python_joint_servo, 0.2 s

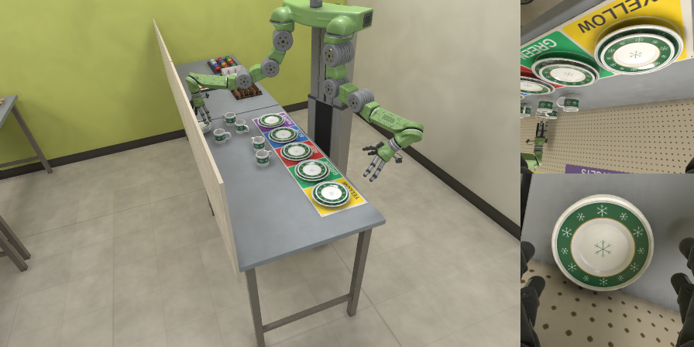R joints 39 26 30 42 137 123 2, 499 -543 917, 0 0 -100, -10 99 0, 126, tips 18 -72 147, 18 71 147, -18 71 147, -18 -71 147. L joints 81 1 73 17 140 164 -109, 259 540 974, 41 -53 -74, 79 61 0, 126, tips 19 101 127, 18 -102 129, -18 -102 128, -18 102 129. Torso joints 785. Base. Camera 1370 1231 1919, -47 -64 -61, -77 63 -7
right.servo_j([0.689, 0.459, 0.527, 0.741, 2.399, 2.140, 0.037])
right.gripper.move(0.126)
right.move_thumb(0.018, -0.072, 0.147)
right.move_index(0.018, 0.071, 0.147)
right.move_middle(-0.018, 0.071, 0.147)
right.move_ring(-0.018, -0.071, 0.147)
left.servo_j([1.418, 0.019, 1.275, 0.295, 2.436, 2.859, -1.896])
left.gripper.move(0.126)
left.move_thumb(0.019, 0.101, 0.127)
left.move_index(0.018, -0.102, 0.129)
left.move_middle(-0.018, -0.102, 0.128)
left.move_ring(-0.018, 0.102, 0.129)
torso.move(0.785)
base.move(0.000, 0.000, 0.000)

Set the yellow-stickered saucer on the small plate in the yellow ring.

right.servo_j([0.689, 0.538, 0.404, 0.703, 2.465, 2.026, 0.190])
left.servo_j([1.418, 0.019, 1.274, 0.295, 2.437, 2.859, -1.896])
left.move_index(0.018, -0.102, 0.128)
left.move_ring(-0.018, 0.103, 0.128)
